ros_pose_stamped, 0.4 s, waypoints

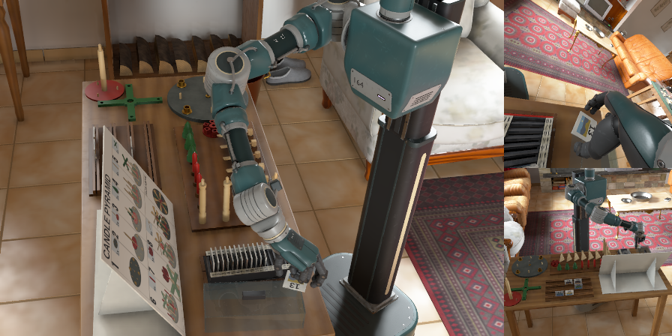R 437 190 70, 1 -1 -100, -62 79 -1, 63, tips 15 7 124, 24 86 126, 7 86 125, -10 40 66, -22 39 60. Base. Camera 1134 878 1155, -48 -61 -63, -81 59 5
pose: {position: {x: 0.4373, y: 0.1897, z: 0.0695}, orientation: {x: -0.326, y: 0.945, z: -0.005, w: 0.002}}
gripper: {position: 0.0633}
thumb: {thumb_x: 0.0145, thumb_y: 0.0074, thumb_z: 0.1241}
index: {index_x: 0.0238, index_y: 0.0857, index_z: 0.1255}
middle: {middle_x: 0.0066, middle_y: 0.0857, middle_z: 0.1252}
ring: {ring_x: -0.0096, ring_y: 0.0401, ring_z: 0.0657}
little: {little_x: -0.0217, little_y: 0.0386, little_z: 0.0597}
base: {forward: 0.0000, left: 0.0000, turn_left: 0.000}

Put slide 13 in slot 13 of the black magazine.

pose: {position: {x: 0.4371, y: 0.1897, z: 0.0638}, orientation: {x: -0.326, y: 0.945, z: -0.004, w: 0.003}}
gripper: {position: 0.0635}
thumb: {thumb_x: 0.0146, thumb_y: 0.0074, thumb_z: 0.1241}
ring: {ring_x: -0.0097, ring_y: 0.0402, ring_z: 0.0658}
little: {little_x: -0.0215, little_y: 0.0386, little_z: 0.0597}
base: {forward: 0.0000, left: -0.0001, turn_left: 0.000}
